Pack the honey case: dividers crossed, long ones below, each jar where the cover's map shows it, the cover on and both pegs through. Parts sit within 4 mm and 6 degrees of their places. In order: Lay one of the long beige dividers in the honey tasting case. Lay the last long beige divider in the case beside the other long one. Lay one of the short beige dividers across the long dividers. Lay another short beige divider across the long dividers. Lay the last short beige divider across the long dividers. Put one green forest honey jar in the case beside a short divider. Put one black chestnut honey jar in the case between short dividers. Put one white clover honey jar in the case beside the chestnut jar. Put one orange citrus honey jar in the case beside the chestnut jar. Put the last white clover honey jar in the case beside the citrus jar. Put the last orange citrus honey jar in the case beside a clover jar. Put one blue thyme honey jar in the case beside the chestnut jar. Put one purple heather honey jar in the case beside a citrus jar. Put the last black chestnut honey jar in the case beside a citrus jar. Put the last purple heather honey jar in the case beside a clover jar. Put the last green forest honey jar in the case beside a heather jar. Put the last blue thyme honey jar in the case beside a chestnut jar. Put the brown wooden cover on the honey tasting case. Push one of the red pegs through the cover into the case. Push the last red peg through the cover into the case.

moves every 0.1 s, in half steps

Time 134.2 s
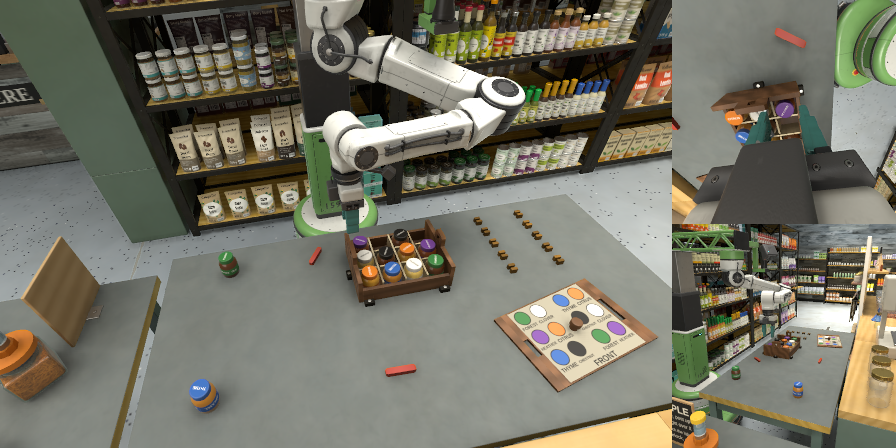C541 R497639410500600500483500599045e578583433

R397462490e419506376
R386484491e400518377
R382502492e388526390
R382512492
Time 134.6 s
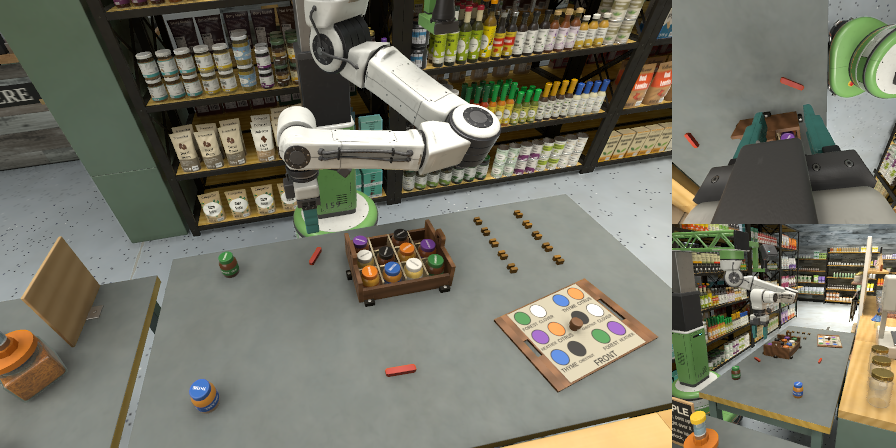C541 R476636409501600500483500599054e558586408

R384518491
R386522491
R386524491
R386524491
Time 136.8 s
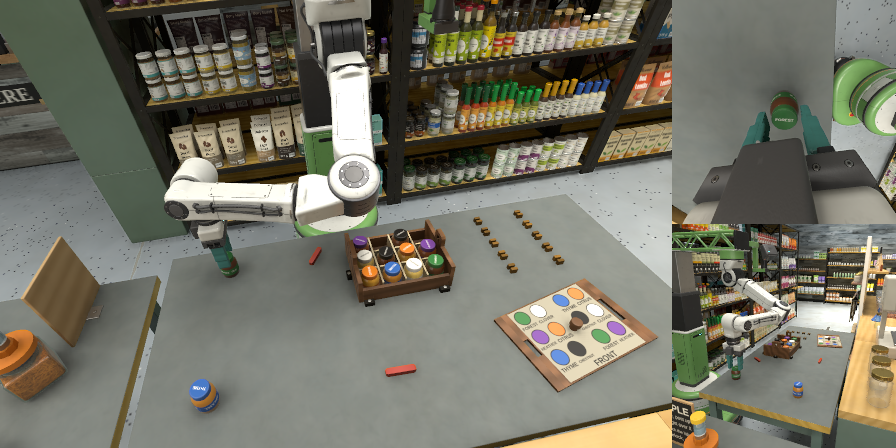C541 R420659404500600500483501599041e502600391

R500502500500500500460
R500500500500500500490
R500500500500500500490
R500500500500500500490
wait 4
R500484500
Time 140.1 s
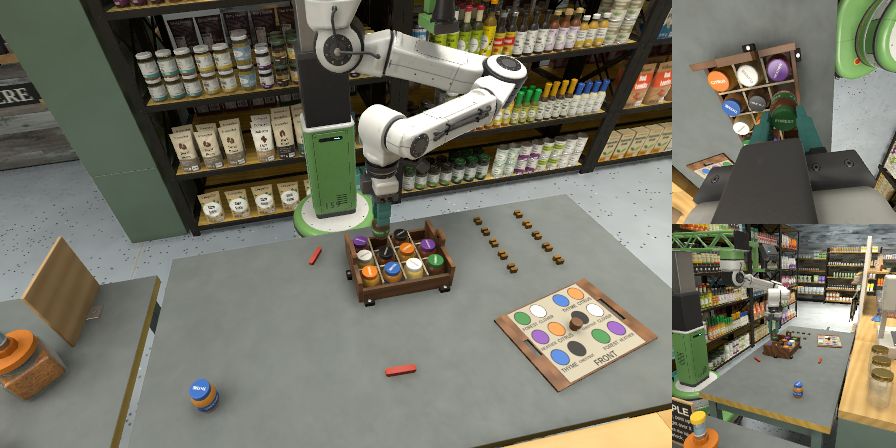C541 R517640413500600500483500599035e587579457

R500498500
R500500500
R500510500
R498520501
R498530501
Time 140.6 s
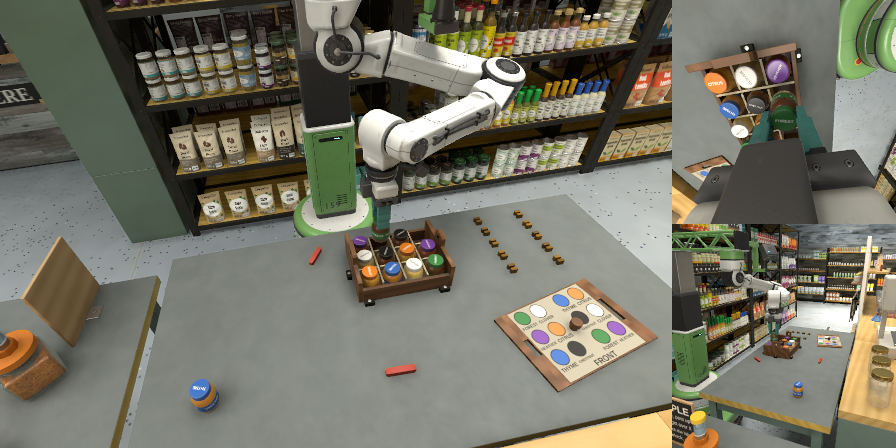C541 R517643413500600500483500599035e587581457

R500536500
R500538500501502502500
R500538500
R500538500500500500500
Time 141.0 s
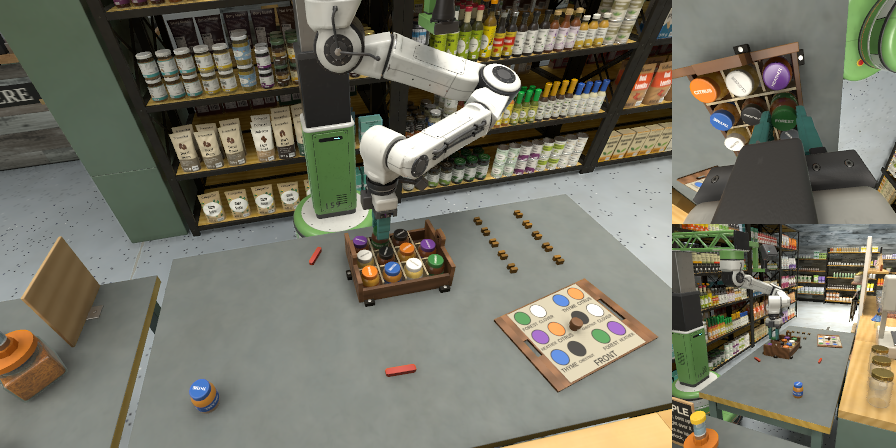C541 R517650413499600500484500599035e586585459

R500536500
R498526501
R498518501500500500510
R500508500500500500507
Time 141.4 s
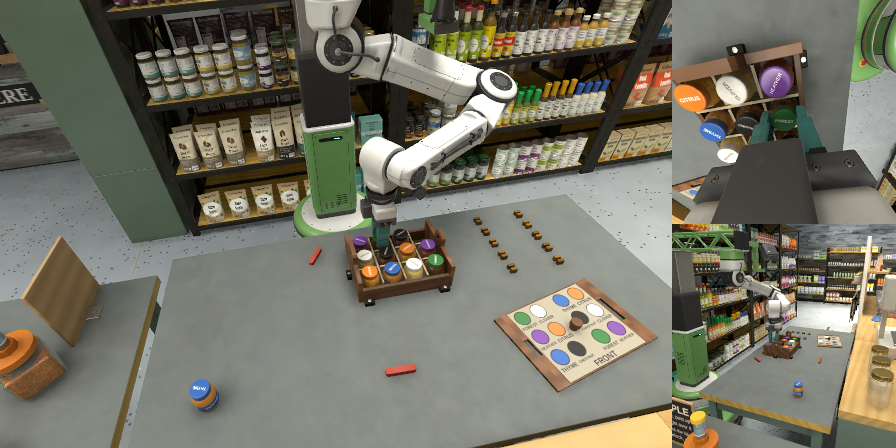C541 R517657413500600500484500599035e585588459

hold
hold
hold
hold
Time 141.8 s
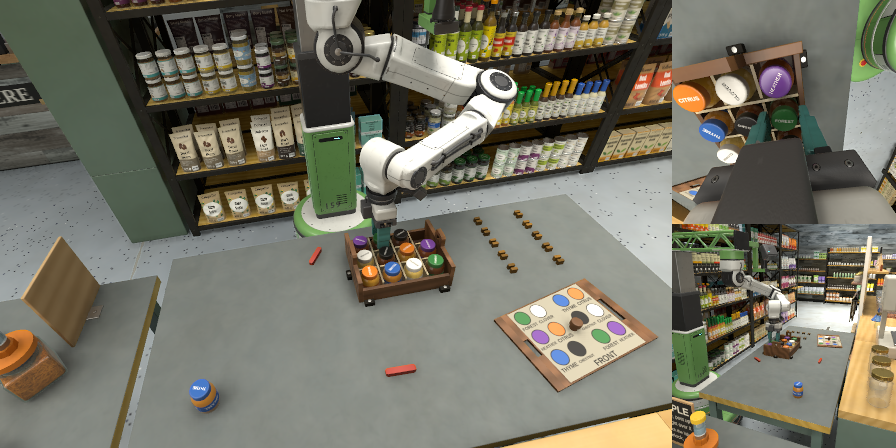C541 R517657413500600500484500599042e585588459

hold
hold
R500484500
R497466499500500500512
R485448485
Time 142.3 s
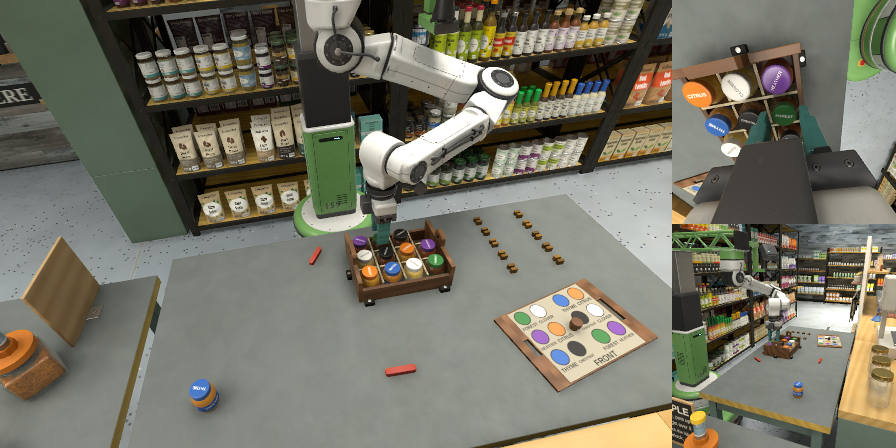C541 R517652412500600500484500599042e586587459

R469438467
R448448446
R430468429
R419488419
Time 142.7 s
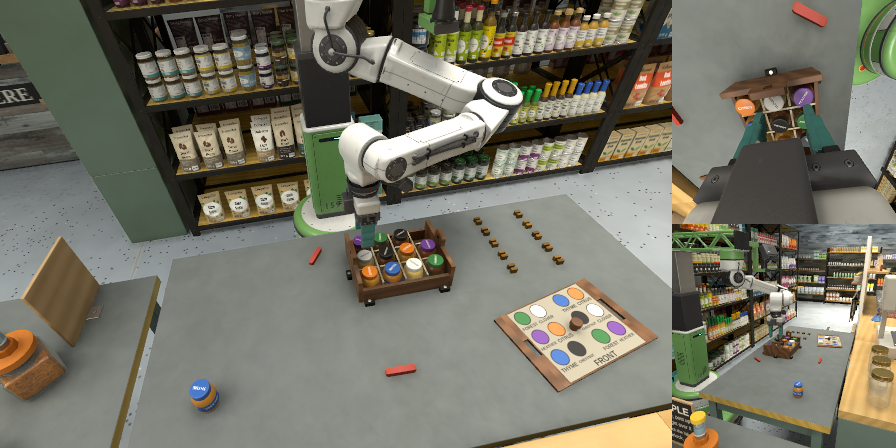C541 R505643400500600500484500599054e581586440

R418498417
R418502417e430506393
R418504417e427502400
R418504417e422500409
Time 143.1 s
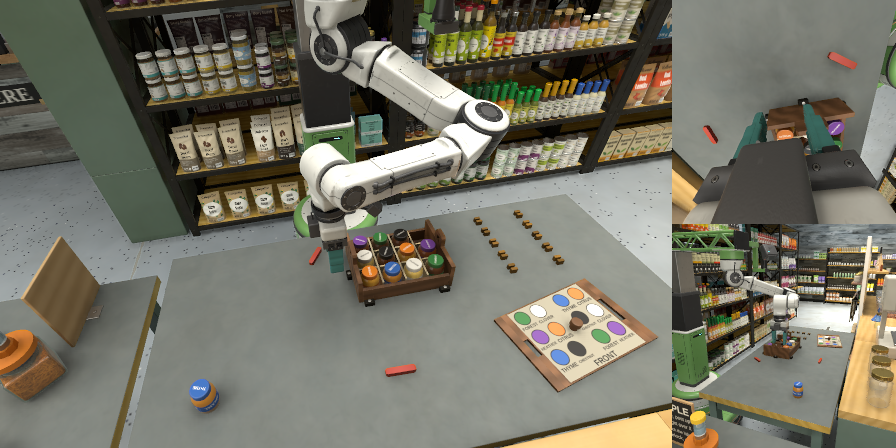C541 R487644383500600501484499599054e566588417

R418506417
R418506417
R418506417
R420504416
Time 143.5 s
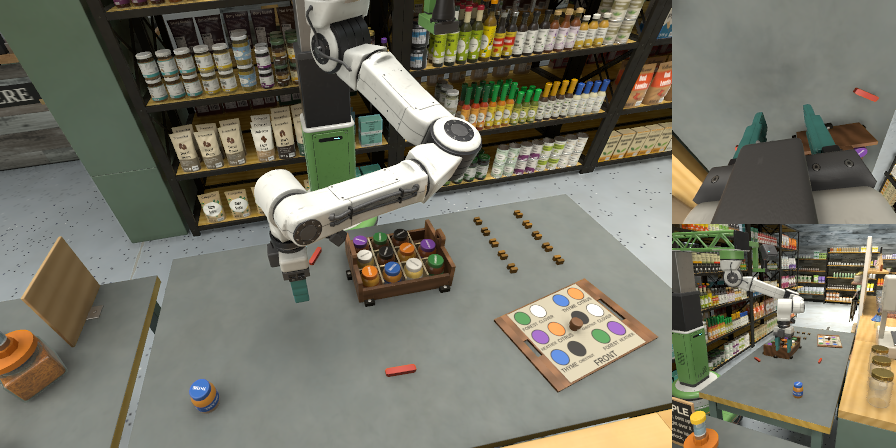C541 R472645368500600501484499599054e547588401

R420504416e409486442
R419506414e405486448
R419506414e401484454
R419504414
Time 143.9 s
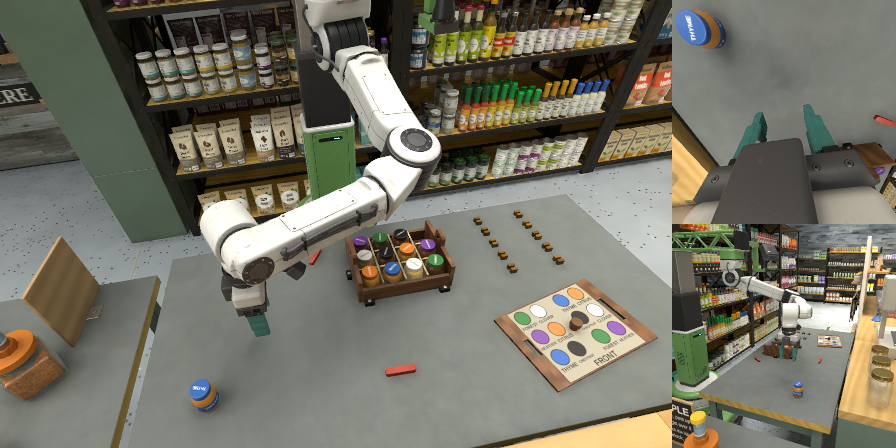C541 R452646348500600501484499599054e527585390

R421504413
R421506413
R422506415
R430506425
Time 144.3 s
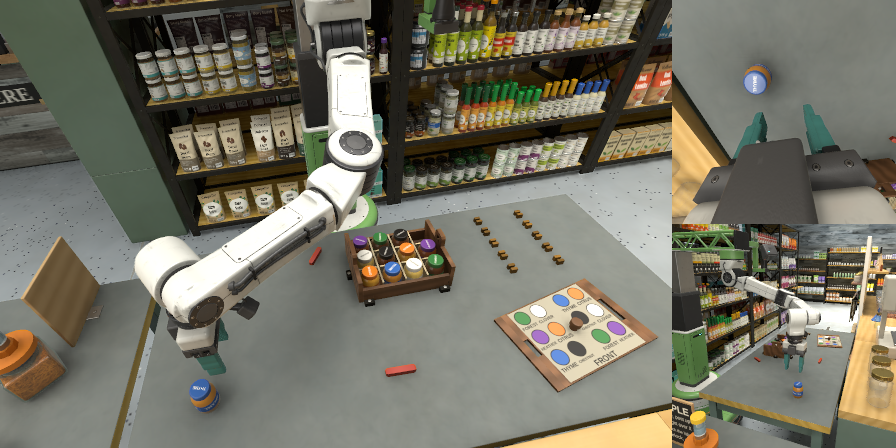C541 R435647331500600501484499599054e501582384

R440510434
R460514449
R479516470
R495512483
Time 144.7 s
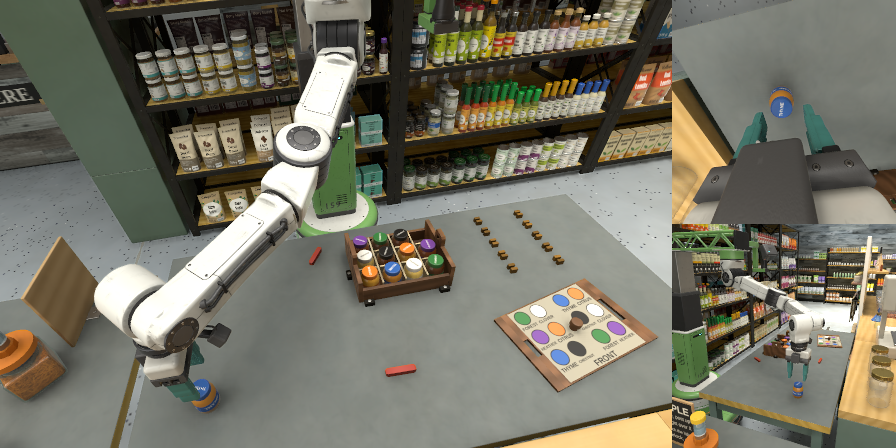C541 R427650323500600501484499599054e480579385

hold
R501500497
hold
hold
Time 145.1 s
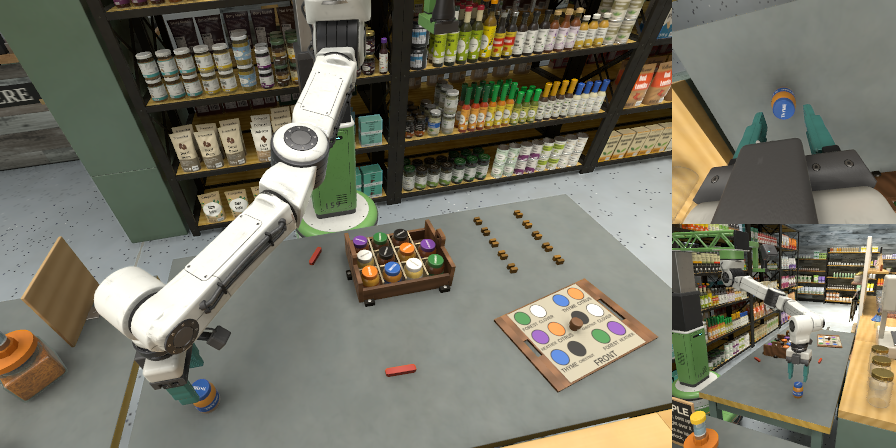C541 R427651322500600500484500599054e479579385

R502510499
R503520497
R503530497
R502532499500500500460
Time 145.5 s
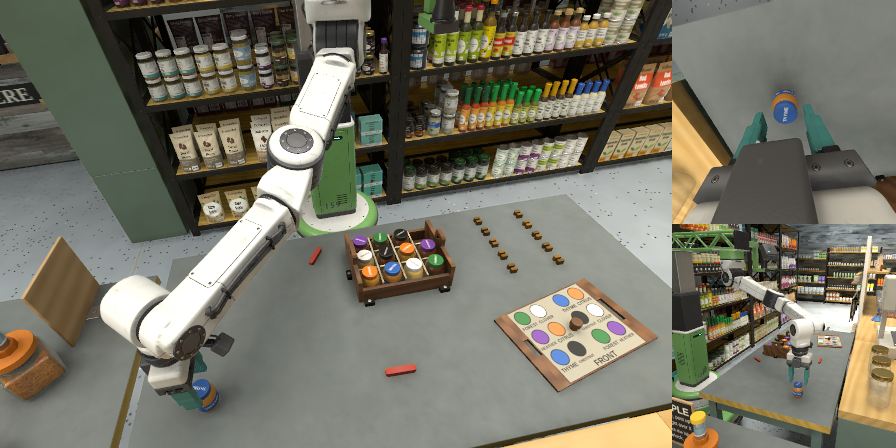C541 R427655322500600500484500599054e477580386

R500528500500500500460
R500518500500500500460
R500508500
R500502500500500500460
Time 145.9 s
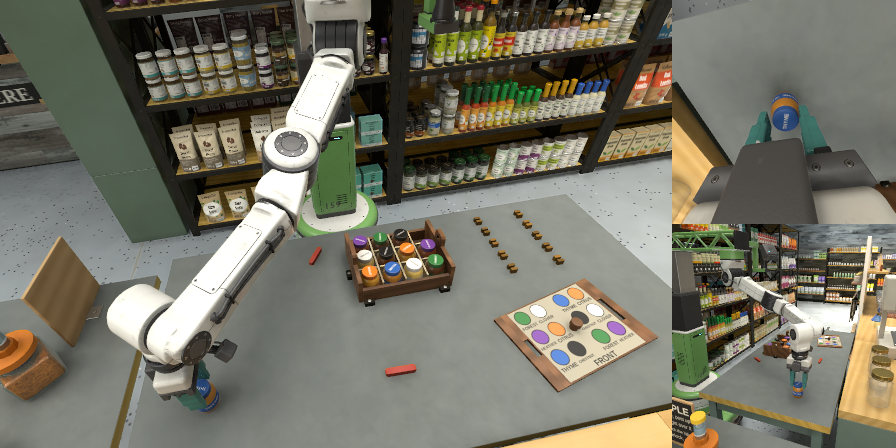C541 R427659322500600500484500599037e474582387

R500500500500500500460
R500498500500500500490
R500498500500500500490
R500498500500500500490
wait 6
R501482502
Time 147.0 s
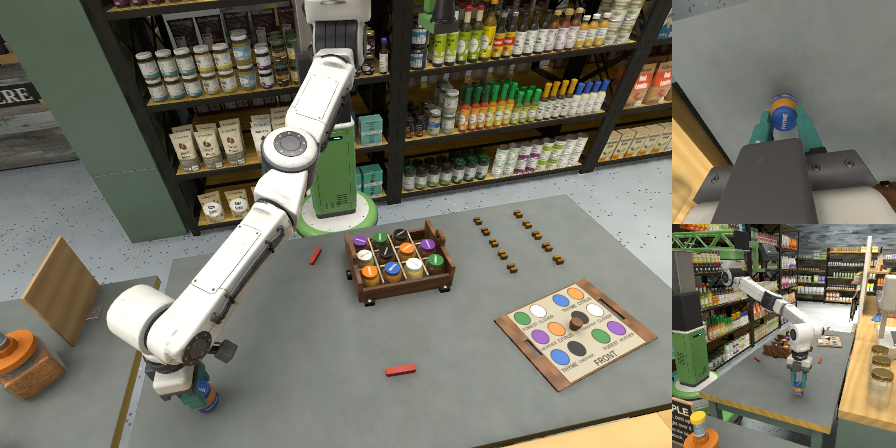C541 R427659322500600500484500599035e474581387

R502466504
R515452511
R533446528e596490480
R555454544
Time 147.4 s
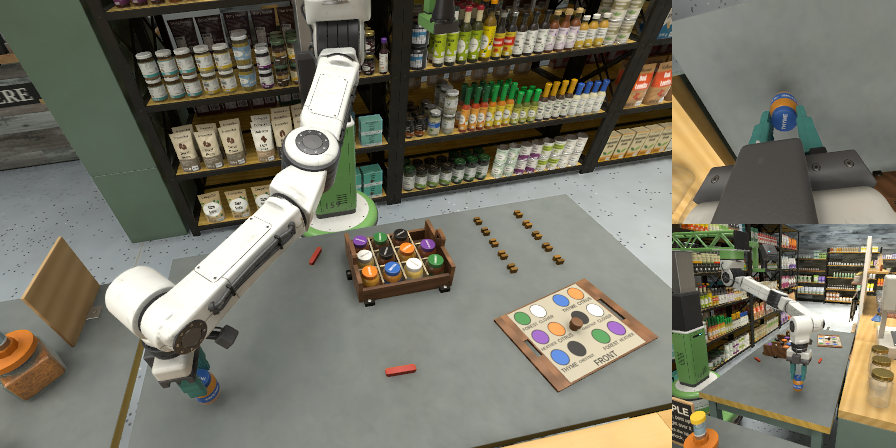C541 R429652323500600500484500599035e486580384

R570466560
R578474570
R584474574e626508518
R586476573e618506525
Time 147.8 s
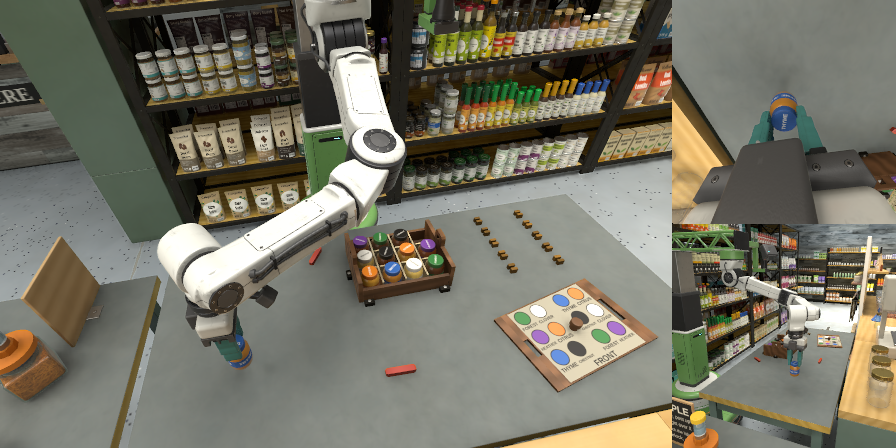C541 R446644338500600499484500599035e514582385

R586476573e612504532
R584476574e607506538
R586476573e599500542
R586476573
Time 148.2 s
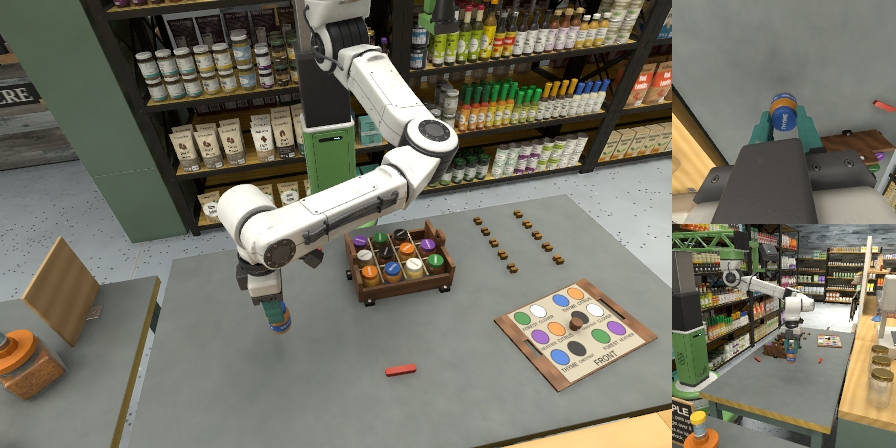C541 R464640352500600500484500599035e537583393

R586476573
R584476574
R584476574e587494564
R586476573e585490569
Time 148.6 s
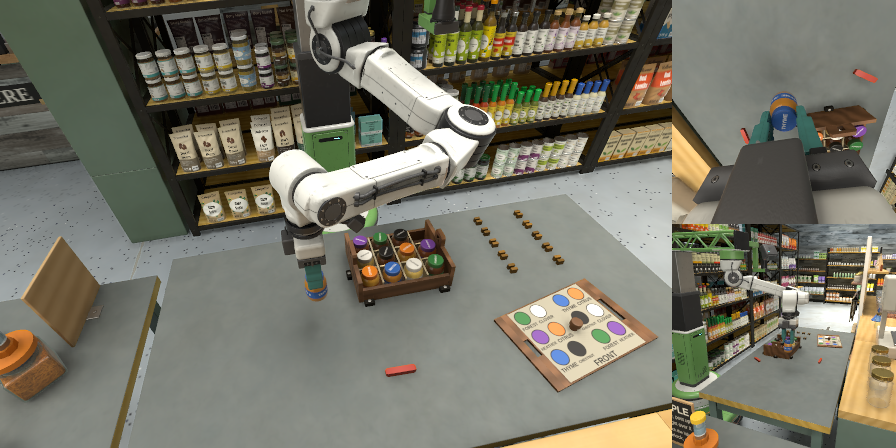C541 R482635367500600500484500599035e556583405

R586476573e580490575
R585476571
R585474571
R586476573500500500500
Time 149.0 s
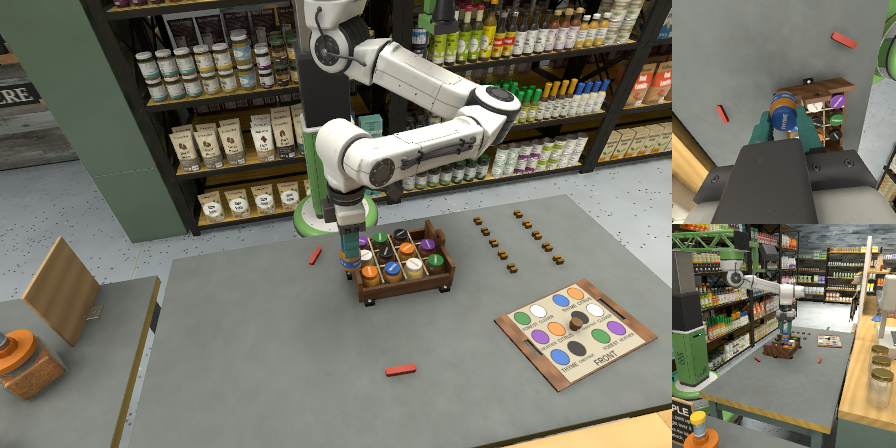C541 R498631380500600500484500599035e572581422

R586476573
R586478573e556482611
R583482572e551466615
R585488571e546450622
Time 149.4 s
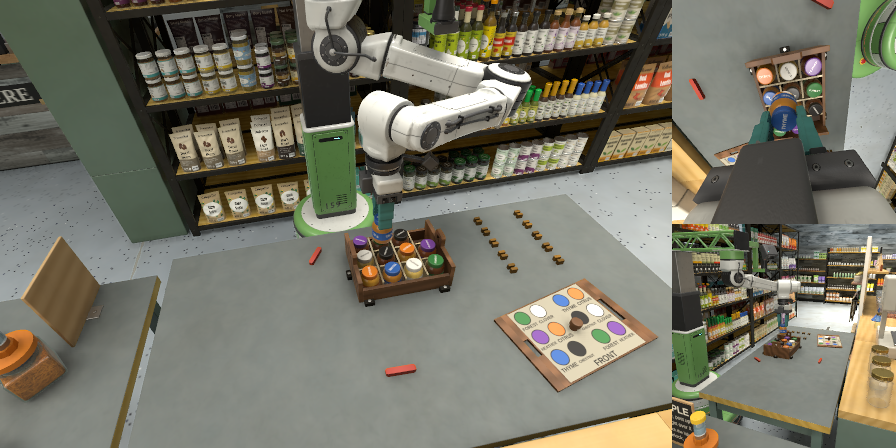C541 R516626395500600499484501599035e585577445

R586494573e538456636
R585508571
R580524569
R564544556
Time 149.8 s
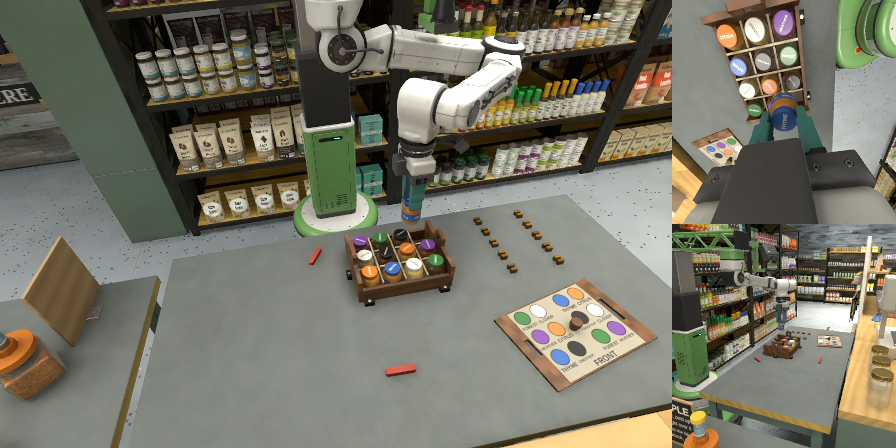C541 R534627410499600500484500599035e590573475

R546558539
R525552520
R509536507
R501518502
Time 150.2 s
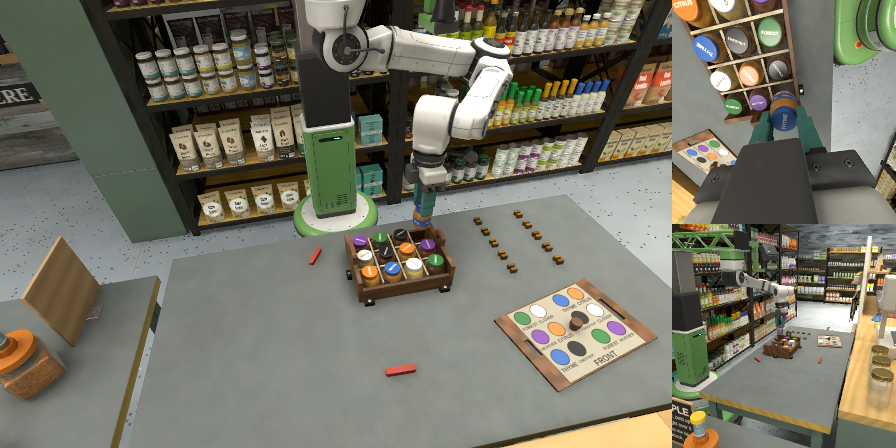C541 R543638417500600500484500599035e589578486

R500506500
hold
R500498500
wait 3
R500510500
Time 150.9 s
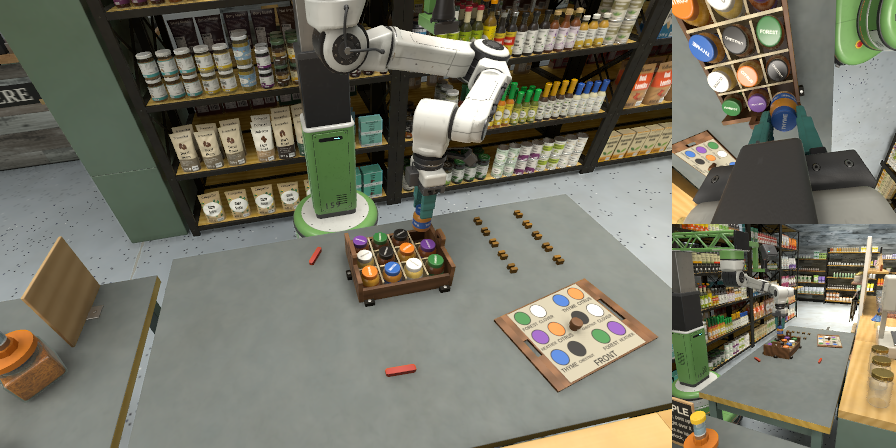C541 R543640417500600500484500599035e588578486

R498522501
R498532501
R498536501
R500538500
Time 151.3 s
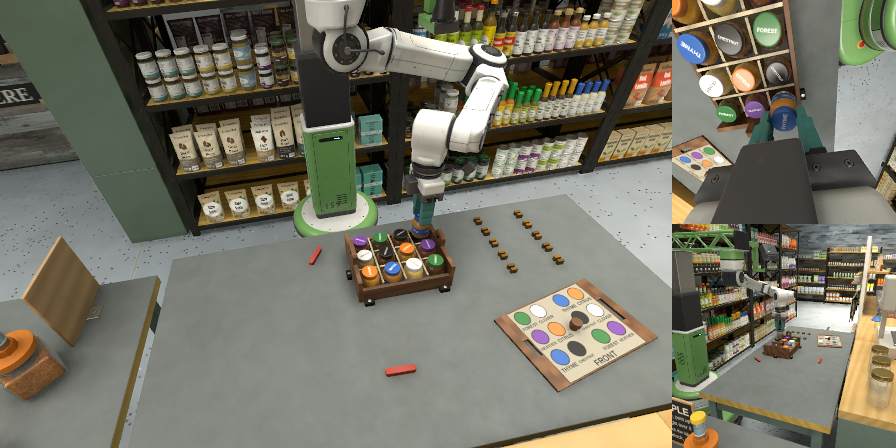C541 R543646417500600500484500599035e587582487

R500538500
R500538500
R500536500
R498526501
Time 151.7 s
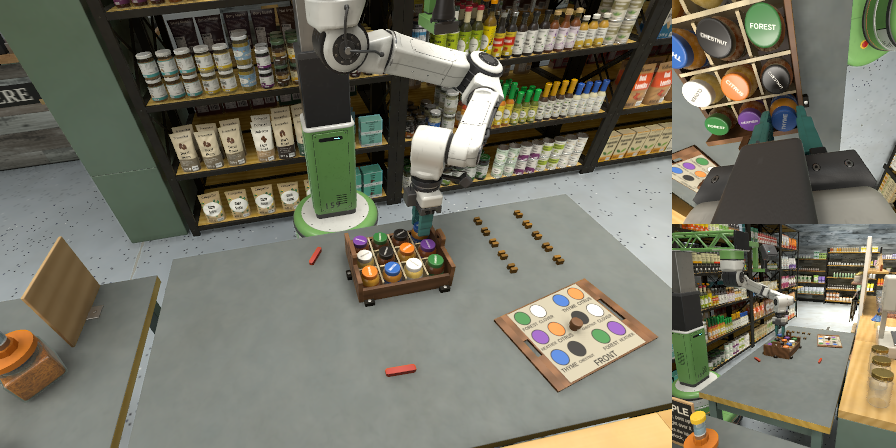C541 R543655417500600500484500599035e586586487

R500518500499498498510
R500508500499498498507
R500502500500500500500
hold
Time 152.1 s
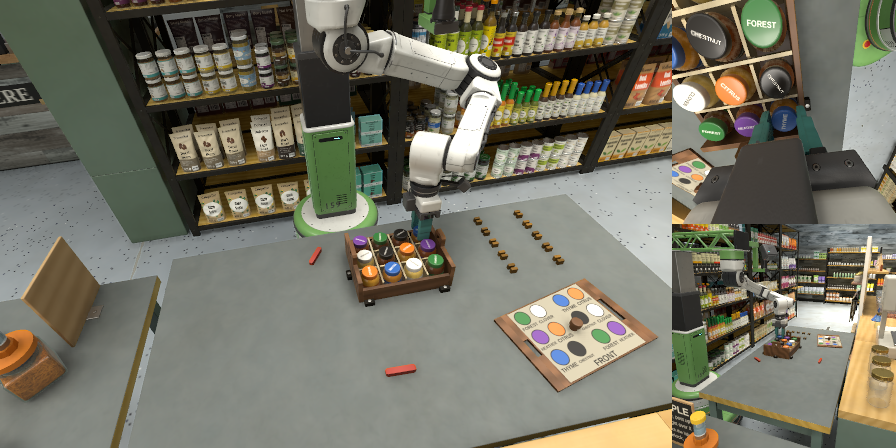C541 R543657417500600499483501599035e586588487

hold
hold
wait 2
R500484500
R502464499500500500496
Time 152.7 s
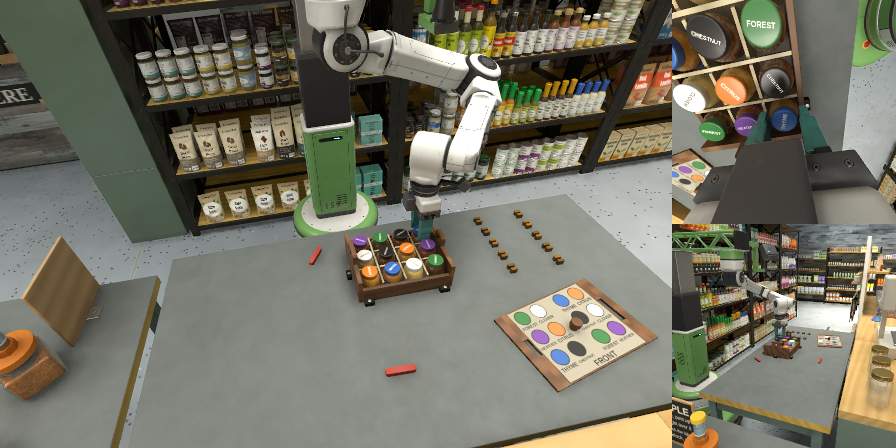C541 R543657417500600500484500599042e586587487

R508438493
R519418483500502500500
R539420464500510500500
R560438445500518500500
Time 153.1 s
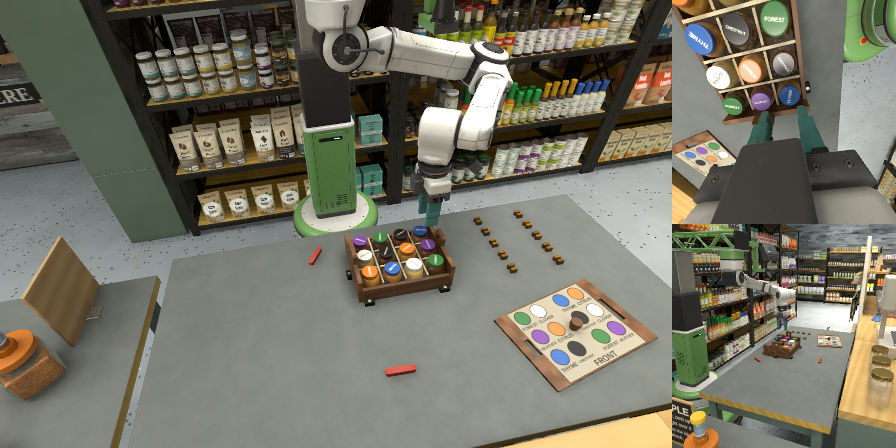C541 R546643415500600499485501599038e589578485

R573464431500526500500
R582486425500530500500
R583504423500530500500e506484450
R583516423500528500500e503492449
